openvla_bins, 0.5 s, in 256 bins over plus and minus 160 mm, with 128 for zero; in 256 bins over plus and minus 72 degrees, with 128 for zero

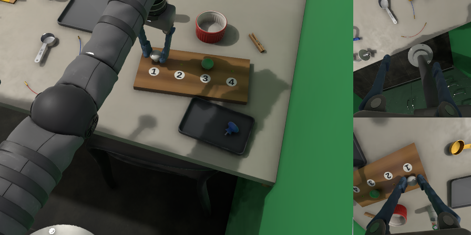R -56 -172 843, 0 48 88, -92 -34 18, 30. L -407 -114 641, 0 48 88, 64 68 -36, 124. Camera 710, 0 -48 -88

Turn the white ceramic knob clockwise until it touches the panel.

128 128 129 128 178 220 53 128 128 128 128 128 128 255
